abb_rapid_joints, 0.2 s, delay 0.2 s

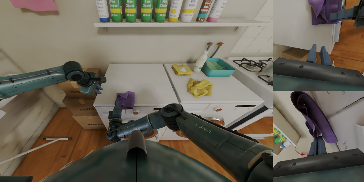R joints 57 -11 -119 71 -23 -92 -136, 484 125 870, 100 8 -5, -7 26 -96, 3. L joints 83 58 -90 113 67 -68 -45, 501 221 972, 41 -11 -91, -88 24 -42, 15. Torso joints 428. Base. Head 0 45. Camera 111 0 1359, 71 0 -71, 0 -100 0
T_ROB_R: MoveAbsJ [56.9,-11.4,-119.4,71.2,-22.9,-92.0,-136.1], vmax, fine, tool0;
T_ROB_R: g_MoveTo 2.7;
T_ROB_L: MoveAbsJ [83.2,57.6,-89.7,113.1,67.3,-68.0,-45.4], vmax, fine, tool0;
T_ROB_L: g_MoveTo 14.9;
Set_torso [428.3];
Set_base [0.0,0.0,0.0];
Set_head [0.0,44.9];

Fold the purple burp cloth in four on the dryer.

T_ROB_R: MoveAbsJ [56.8,-12.1,-119.9,70.8,-21.8,-92.1,-138.7], vmax, fine, tool0;
T_ROB_R: g_MoveTo 0.3;
Set_base [0.1,0.0,0.0];
